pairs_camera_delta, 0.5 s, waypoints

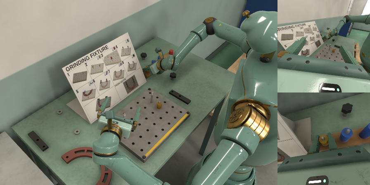R 46 -142 1464, -62 6 79, 66 -51 55, 25. L -60 49 920, 20 -62 75, 96 29 -2, 110. Base. Camera 960, 3 -72 -70

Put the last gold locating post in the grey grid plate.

R: position x=+13 y=-7 z=-78 rotation rx=+0.2 ry=-6.0 rz=-5.7 grip=-25 | L: position x=+0 y=+0 z=+0 | base forward=+0 left=+0 turn_left=+0.0
